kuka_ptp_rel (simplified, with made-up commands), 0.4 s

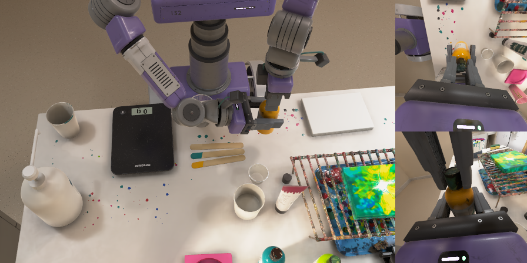R joints 17 79 32 70 32 50 56, 540 109 132, -5 97 -23, 100 5 0, 52. L joints -5 48 10 79 -31 62 -68, 541 92 190, 0 0 -100, 99 -12 0, 24. Torso joints 210. Camera 1056 -115 941, -51 3 -86, 8 100 -2

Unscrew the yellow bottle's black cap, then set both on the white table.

R: PTP_REL {A1 4.09, A2 -0.87, A3 4.06, A4 7.78, A5 2.29, A6 -10.62, A7 -3.02}
R: GRIP(41.6)
L: PTP_REL {A1 -6.10, A2 -0.54, A3 -9.92, A4 0.22, A5 7.94, A6 -2.33, A7 40.75}
L: GRIP(0.4)
